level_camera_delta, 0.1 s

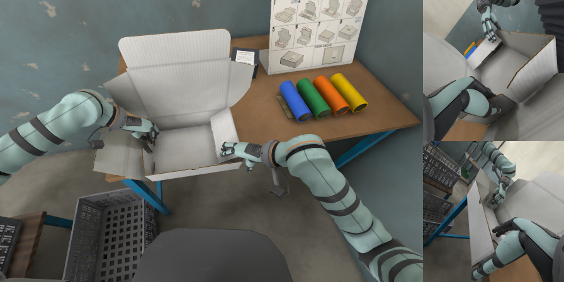R 69 472 224, -17 98 13, -83 -21 51, 77, tips 13 -6 105, 18 84 106, 4 83 105. L -203 493 309, 1 100 1, -96 1 -29, 0, tips 11 -34 105, 18 -42 106, 4 -45 104. Base. Head 2 50. Camera 1335, 0 85 53, 100 0 0

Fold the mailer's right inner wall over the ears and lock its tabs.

R495501500500516500499t500500500i500500500m500498500 L499507501499500500500t505470484i497520490m500507497 B500500500
